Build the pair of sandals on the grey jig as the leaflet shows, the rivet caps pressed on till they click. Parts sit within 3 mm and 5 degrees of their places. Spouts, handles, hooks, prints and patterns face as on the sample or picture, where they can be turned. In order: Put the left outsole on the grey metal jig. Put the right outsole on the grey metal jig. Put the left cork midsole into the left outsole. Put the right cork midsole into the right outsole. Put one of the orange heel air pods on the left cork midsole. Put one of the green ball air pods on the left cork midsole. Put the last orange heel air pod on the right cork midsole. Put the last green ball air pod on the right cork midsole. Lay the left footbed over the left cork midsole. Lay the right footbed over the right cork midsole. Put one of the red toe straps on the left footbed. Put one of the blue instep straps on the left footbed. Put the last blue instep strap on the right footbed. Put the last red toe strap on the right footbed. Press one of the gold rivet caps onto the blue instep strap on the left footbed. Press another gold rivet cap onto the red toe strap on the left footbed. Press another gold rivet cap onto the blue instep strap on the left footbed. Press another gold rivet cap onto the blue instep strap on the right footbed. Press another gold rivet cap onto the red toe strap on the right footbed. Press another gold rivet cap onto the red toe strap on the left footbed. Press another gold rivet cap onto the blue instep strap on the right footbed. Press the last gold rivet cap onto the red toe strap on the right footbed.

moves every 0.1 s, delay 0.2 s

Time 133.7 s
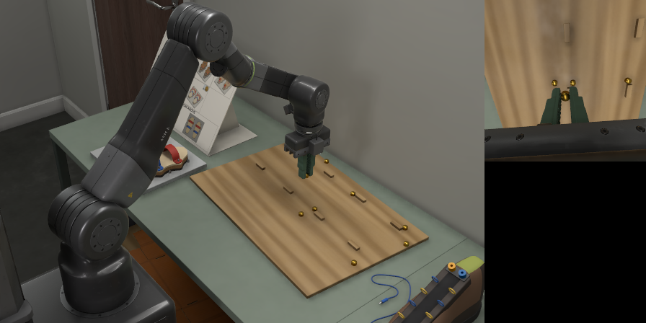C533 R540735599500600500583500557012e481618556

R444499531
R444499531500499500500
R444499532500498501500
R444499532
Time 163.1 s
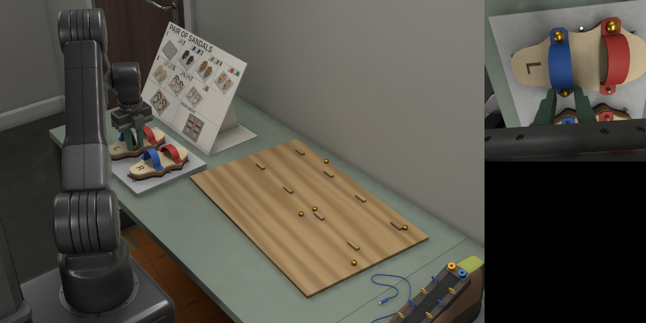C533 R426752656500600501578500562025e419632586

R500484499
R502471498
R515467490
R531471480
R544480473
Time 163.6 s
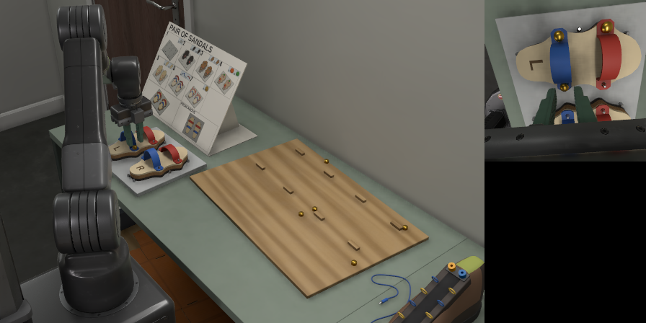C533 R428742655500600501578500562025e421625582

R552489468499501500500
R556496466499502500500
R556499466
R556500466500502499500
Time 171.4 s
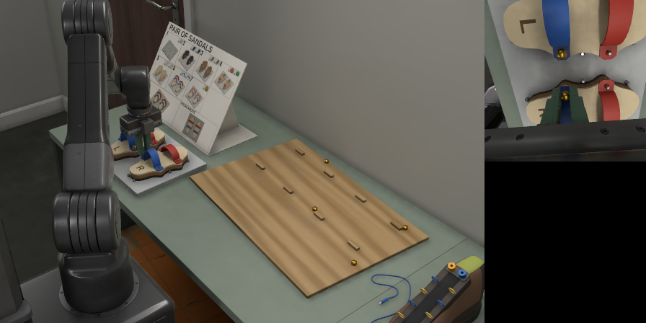C533 R434751646500600500578500563012e423625582

R500507499
R500510499
R500510499
hold
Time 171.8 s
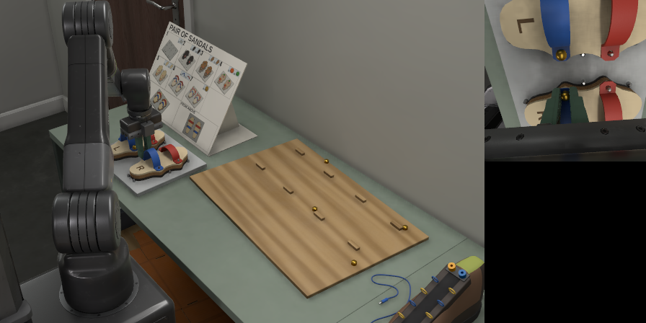C533 R434752646500600500578500563012e423626583

hold
R500504499
R500500499500500501513
R500499499
R500498499
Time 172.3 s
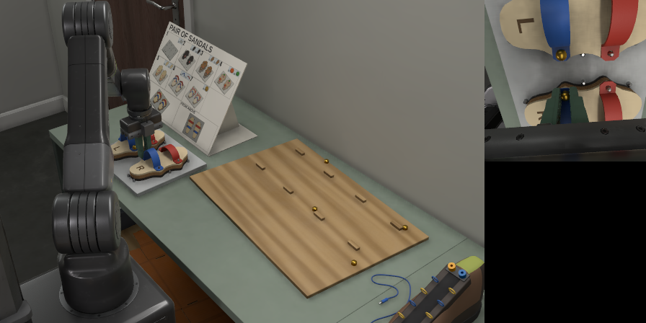C533 R434752646500600500578500563012e423626582

hold
R500496498
R500485499
R502473498
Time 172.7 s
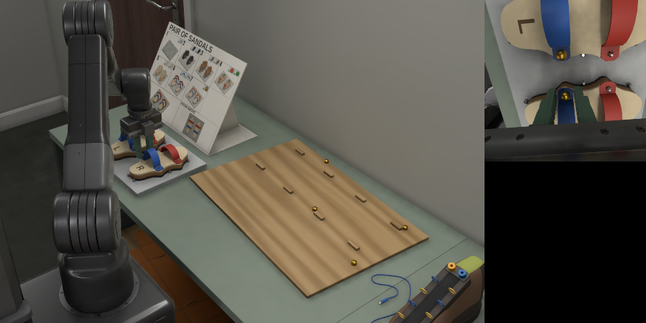C533 R434750646499600500578501563025e423626582

R512468493
R525470487
R541479481500501500500
R552490476
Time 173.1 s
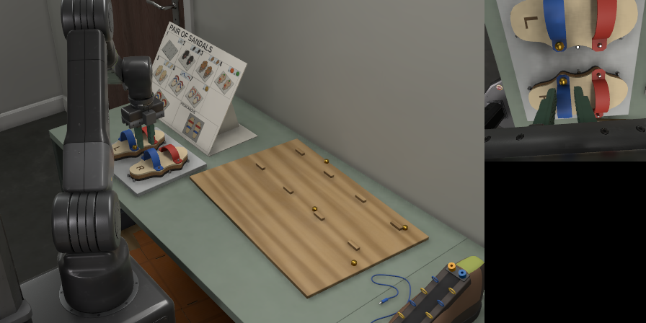C533 R439739643499600500578500563025e427618575

R557497473500501500500
R558499473500502499500
R558500473500502499500
R558499473500502500500
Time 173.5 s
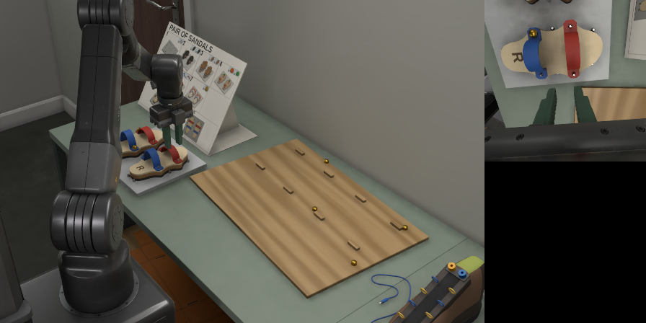C533 R466737631500600501579500561025e439613570

R557499473500502500500
R557500472499502499500
R557500472499502499500
R557499473500502499500
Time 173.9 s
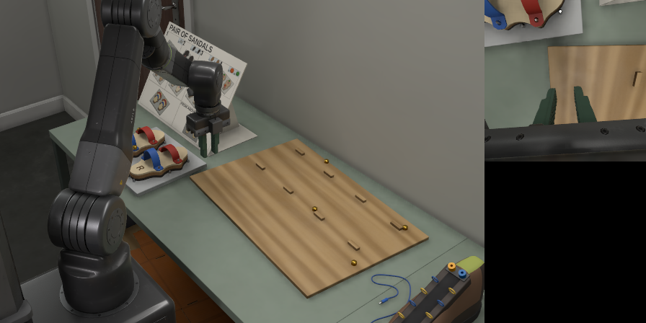C533 R488737621499600500581500559025e453612566

R557499473500502500500
R557499473500502500500
R558501473500502499500
R557502473500502499500
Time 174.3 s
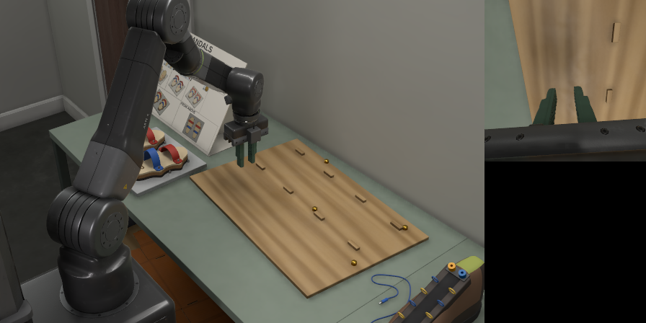C533 R517737609499600500583501556025e467614561

R557505473
R556510474500502499500
R552519475
R545527479
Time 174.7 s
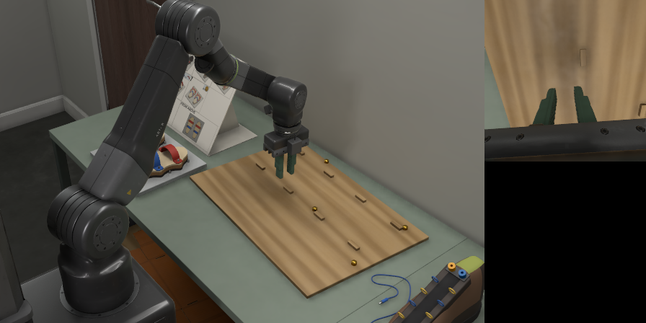C533 R542741597500600500584500554025e482620558

R528528486
R511524494
R501513498
hold
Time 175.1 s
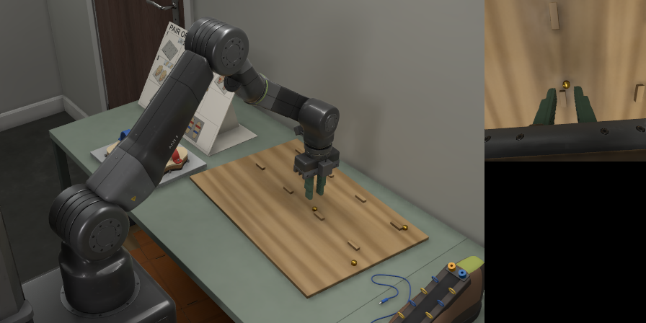C533 R553752593500600500584500554025e493629558

hold
hold
R500509501
R500517501500501500500
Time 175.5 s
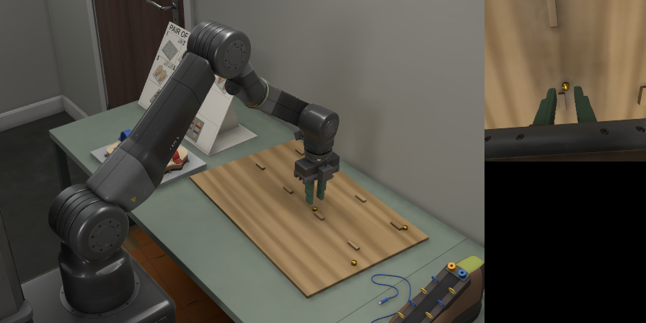C533 R552752592500600500584500554025e494630559

R499517500
R499511499500500500475
R499506499
hold
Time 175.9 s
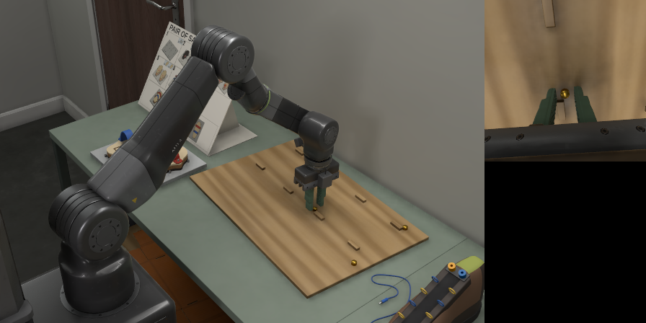C533 R552759593500600500585500553025e496634561

R499500500
hold
hold
hold
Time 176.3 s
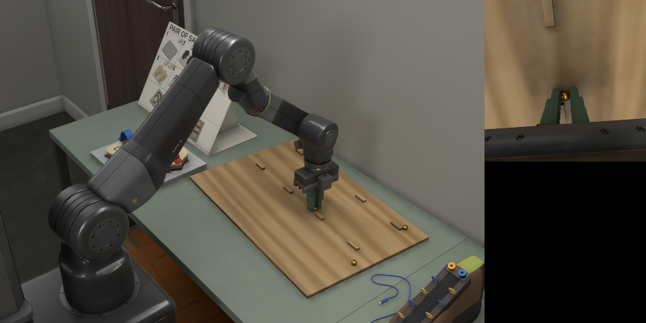C533 R552759593500600500585500553012e496634561

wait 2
R499488500
R495477502
R480469511
R463470521
R451476528500498500500
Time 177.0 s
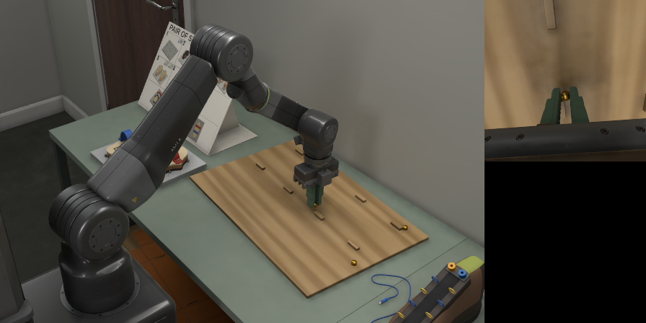C533 R551753594500600500585500553012e491629560

R446485531
R444491533500498501500
R444494533500498501500
R444496532501498500500
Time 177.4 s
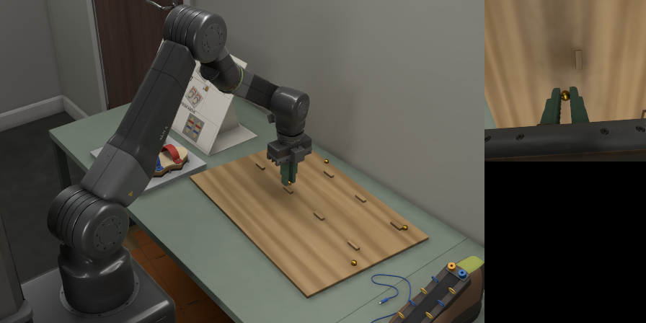C533 R526744608500600500583500555012e476621564

R444496533501498500500
R443496533500498501500
R444497532500498501500
R444496532501498500500
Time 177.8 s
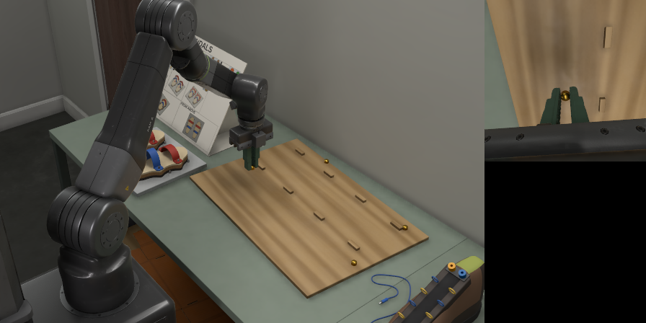C533 R505743621500600500582500558012e461619570

R444496532501498500500
R444496533500498501500
R444496532500498501500
R444496532501498500500
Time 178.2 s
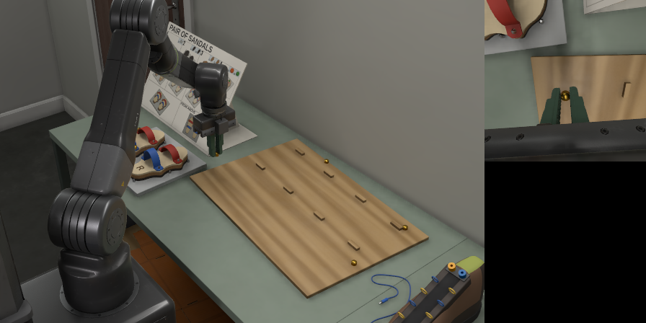C533 R477741638500600500580500560012e447620576

R445497532501498500500
R448503530
R454509526
R471515516
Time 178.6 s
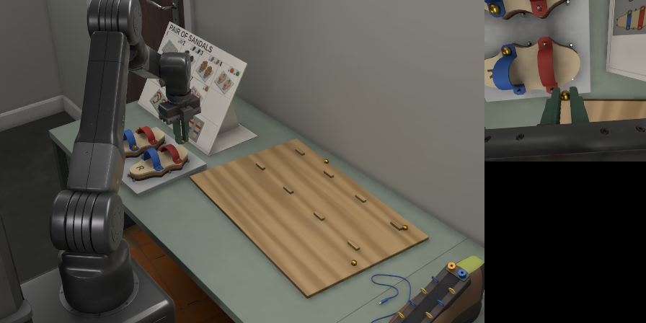C533 R453741652500600500578500562012e434625581

R489518506
R498512500
R500504499
hold
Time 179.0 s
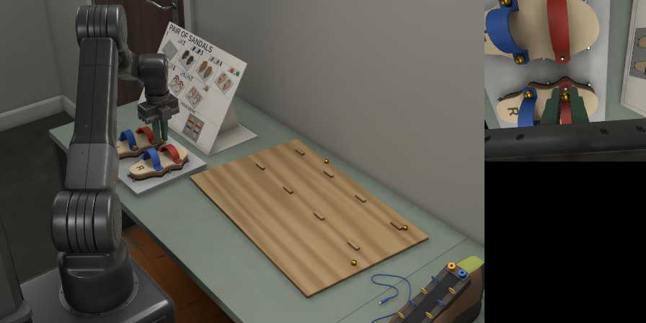C533 R445748657500600500578500562012e430630586

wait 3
R501498498
hold
hold
R500499498
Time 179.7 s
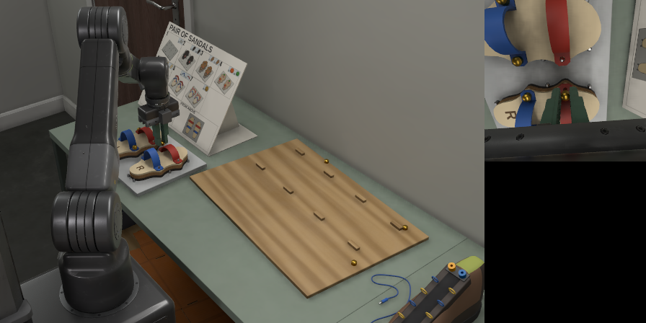C533 R445748657500600501578500562012e430630586

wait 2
R500502499500499500500
R499505499
R499506500
R499506500
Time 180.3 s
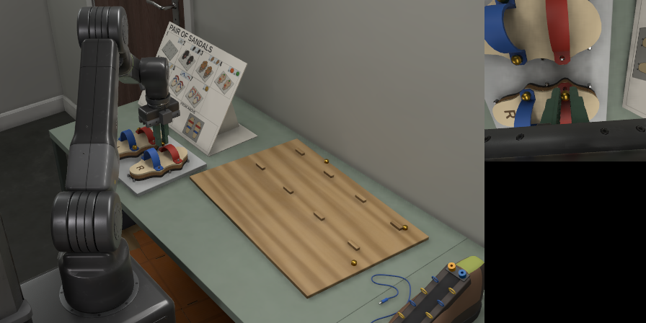C533 R445749657500600500578500563012e430631586

R500506499
R500507499500500500500
R500508499
R500511499
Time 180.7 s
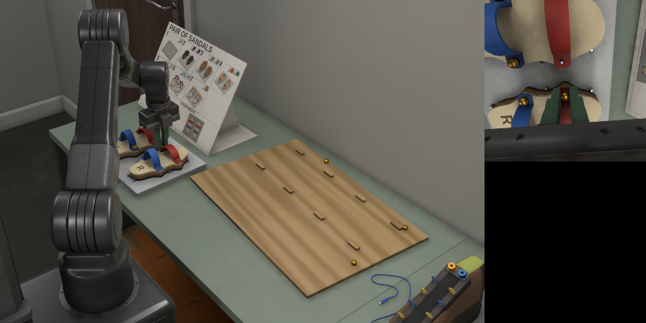C533 R445751657500600500578500563012e430633587

hold
hold
R500505499
R500500499500500500513
R500499499
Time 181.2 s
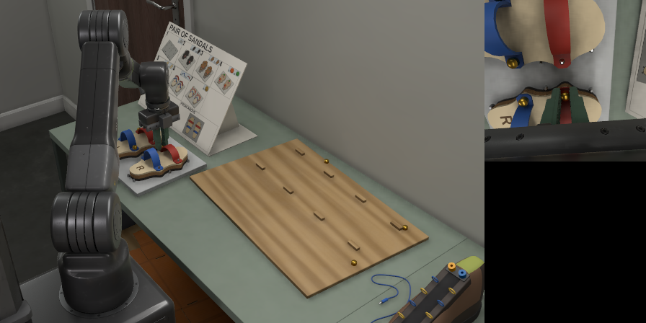C533 R445752657500600500578500563012e430633588

hold
R500498498
R501496498
R502486499
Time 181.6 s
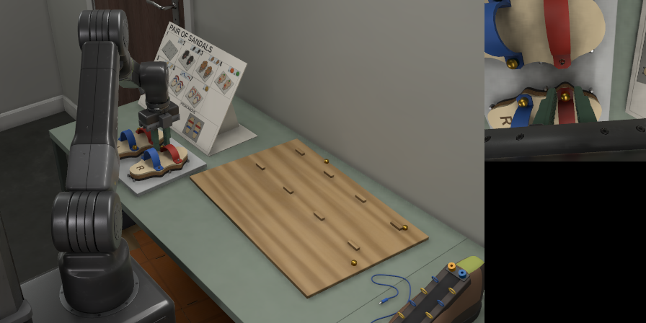C533 R445752657500600500578500563025e430633587

R506476498500501500500
R523473497501503500500
R542478496501506500500
R555487495502510500500
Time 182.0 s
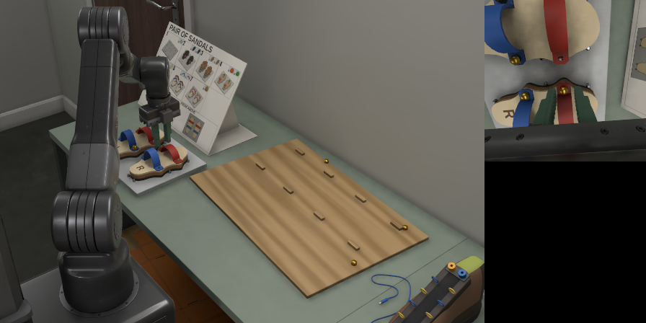C533 R447745657500600500578500562025e432628584

R560493495503515499500
R562497494503518498500
R562499494504520499500
R562500494504520499500
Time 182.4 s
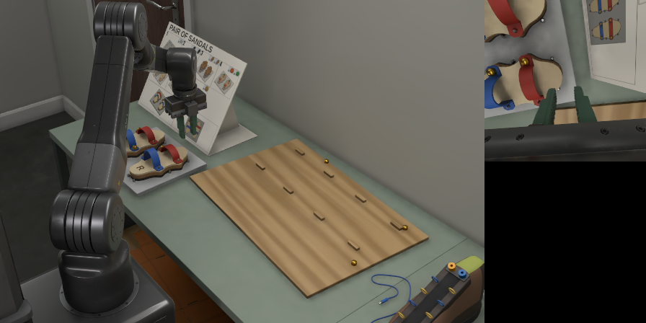C533 R475740655502600504590497544025e445627582

R563499494504520499500
R562499494505520499500
R562499495505520500500
R562499495505520500500
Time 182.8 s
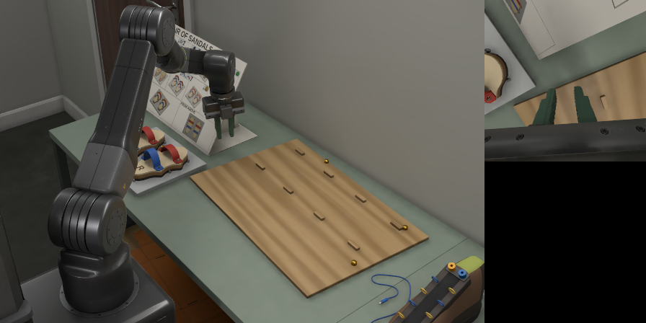C533 R503740653504599510599494514025e460630581

R562499494505520500500
R562499494505520500500
R562499495505520501500
R562502495505519501500
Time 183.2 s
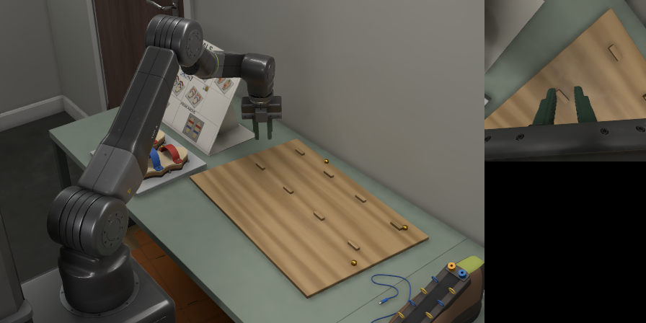C533 R530740651507599515598495483025e474637579

R561505494505518501500
R558512494504514501500
R552519495503509501500
R534523496502505500500
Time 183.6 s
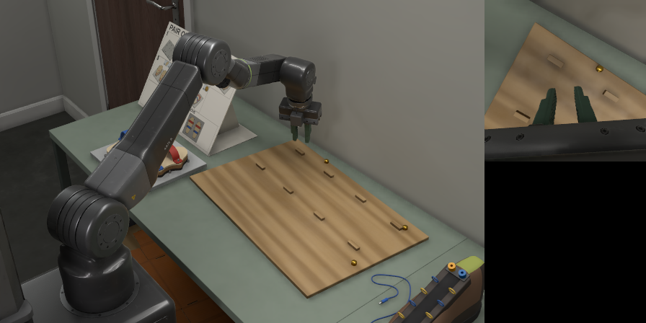C533 R554742649509598519592499460025e489651579

R515521498
R503511499
hold
hold
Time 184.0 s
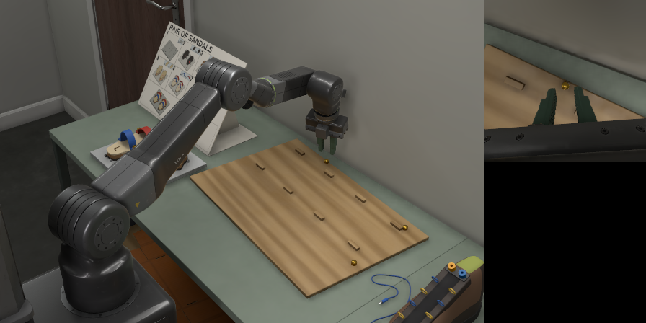C533 R566751648510598520589501454025e495662579

hold
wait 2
R499499500
R498499500
hold
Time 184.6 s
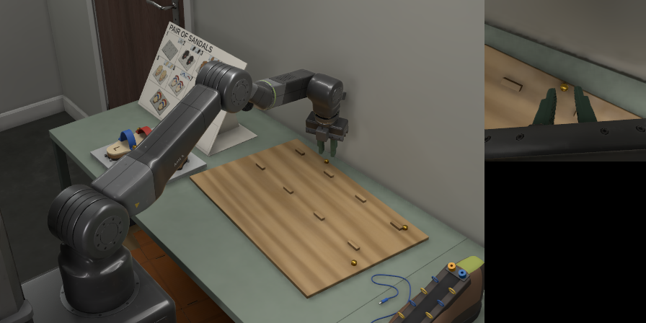C533 R566752648510597520589500454025e495662579

hold
hold
R500508499
R499517499500501500500
R499518499
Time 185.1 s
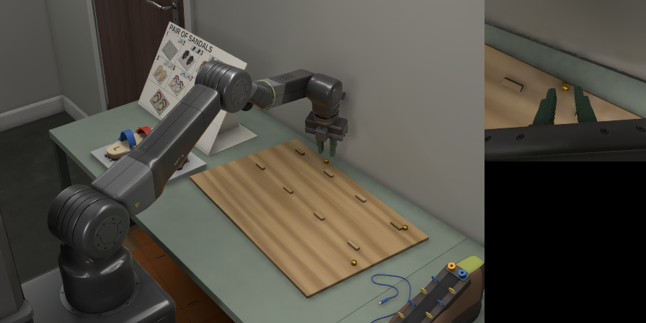C533 R566753649510597520589500454025e495662579

R499512499500500500475
R500505499
R500502499
hold
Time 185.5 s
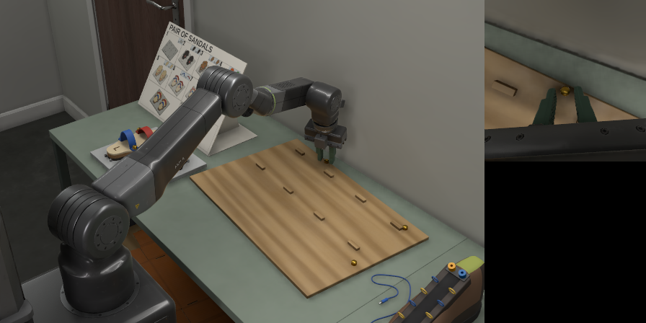C533 R566759649510597520589500454025e495666580

hold
hold
hold
hold
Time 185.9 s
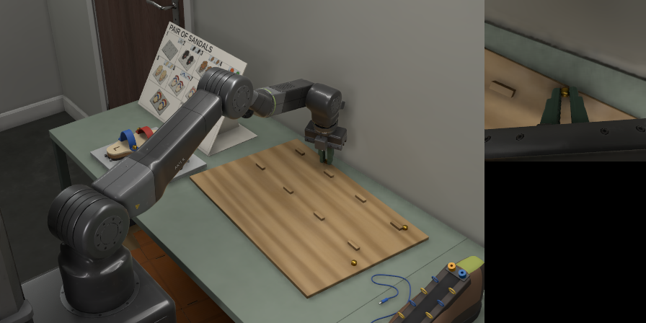C533 R566759649510597520589500454012e495666580

R498489499
R494479499
R479470499500498500500
R463468499499494500500
R449473500499490500500
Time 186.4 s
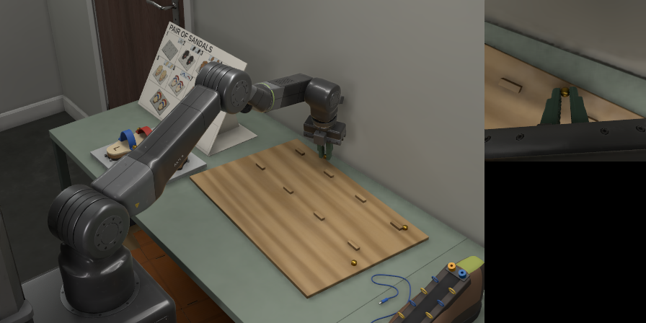C533 R562752649510597520589500455012e492658579

R442482500499487500500
R439489499498484500500
R438491499498482501500
R438493501499481501500
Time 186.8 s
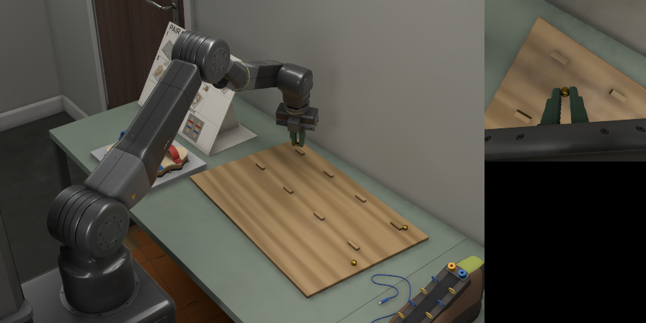C533 R535743649506598520597499476012e479639578

R438494502499481501500
R438495503499481501500
R439496503500481501500
R439496505500481501500
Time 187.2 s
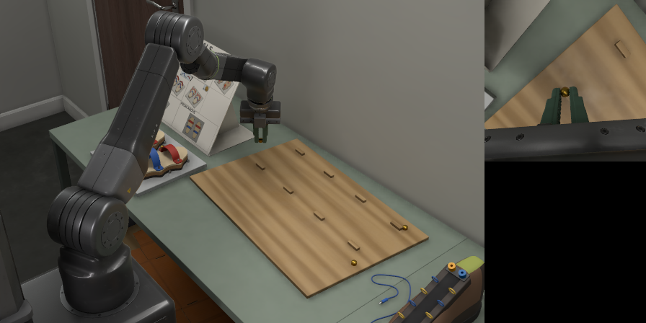C533 R511741650500598519600500501012e466629577

R439496507500481501500
R439496509501482501500
R439496510501482501500
R439497511501481501500
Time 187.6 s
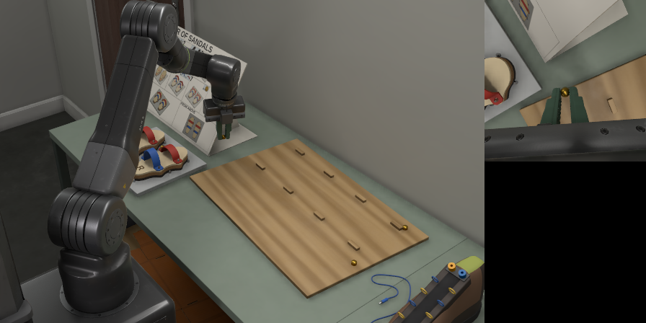C533 R484740653494598519596500529012e453624578

R440498513502481501500
R440499515502484501500
R442500516502486501500
R446506515501490501500
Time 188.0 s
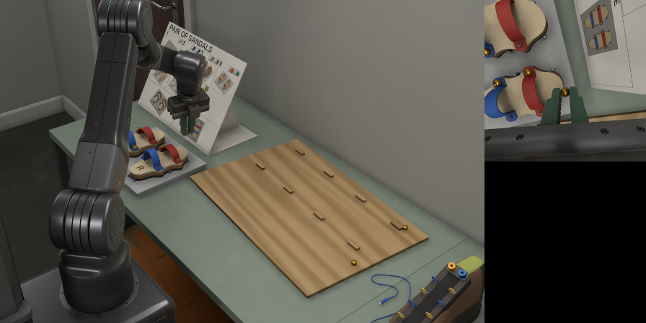C533 R458739659488598518584500554012e440623580

R454512512501494500500
R472517507
R490518502
R499512499
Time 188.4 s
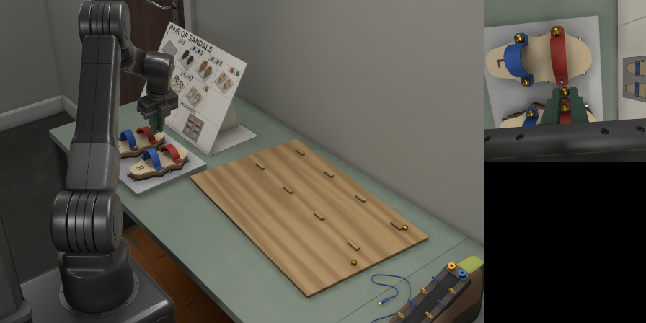C533 R438744665486597518578499562012e431628584

hold
hold
hold
hold
hold
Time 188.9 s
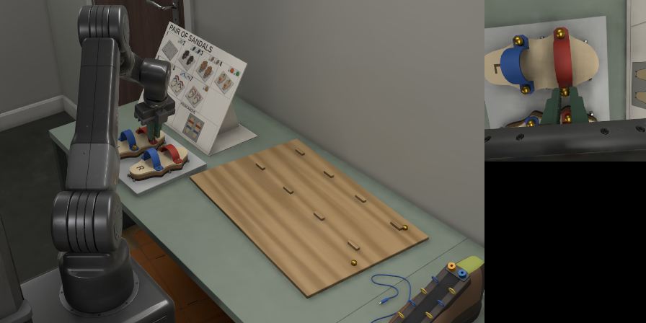C533 R438748665486597518578500562012e431629585

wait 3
R501502499
R501504499
R500505499
R499505500500499500500
R499506500
R500507499
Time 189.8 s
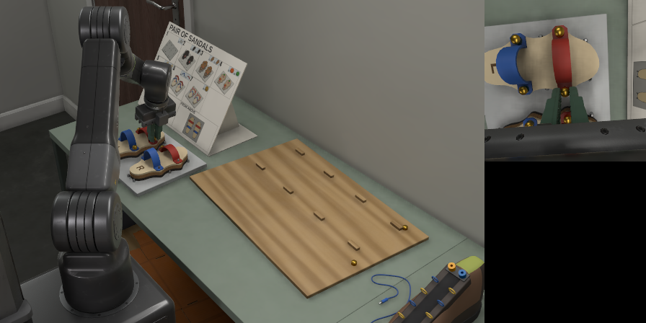C533 R438750665486597518578500562012e431631586

R500507499
R500510498
R500511498
hold
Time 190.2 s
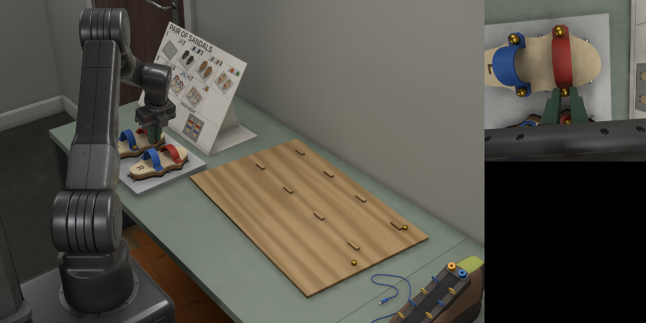C533 R438751665486597518578500563012e431632587

R500510499499500500500
hold
R500509499
R501504499
